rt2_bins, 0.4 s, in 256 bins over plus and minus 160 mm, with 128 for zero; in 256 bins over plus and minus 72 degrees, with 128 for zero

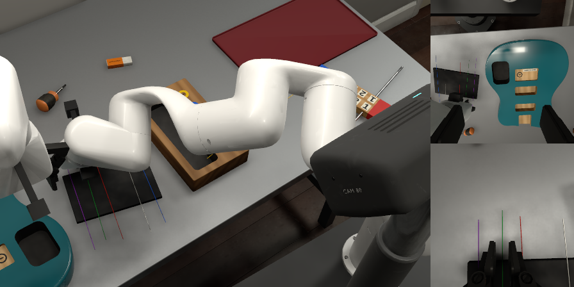R 520 133 41, 46 -10 -88, -21 -98 0, 16. L 338 299 288, 0 0 -100, 0 100 0, 89. Camera -248 387 1164, 47 -37 -80, -54 -84 7

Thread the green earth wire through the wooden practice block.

0 128 128 123 128 128 128 209 128 128 128 128 128 128 0
